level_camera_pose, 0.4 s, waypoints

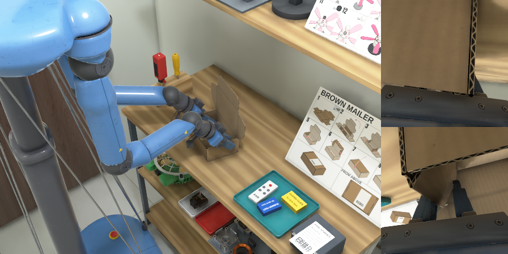R 84 1229 1322, 60 74 31, -38 -8 92, 30. L 12 1254 1498, 63 74 26, -38 0 92, 44. Base. Camera 1282, -3 65 76, 100 5 0
R521807581560574531462492592030 L503814625563574526462500592044 B500500500

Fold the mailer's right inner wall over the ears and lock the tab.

R522811579565572527462500593009 L503816625564572527461500592045
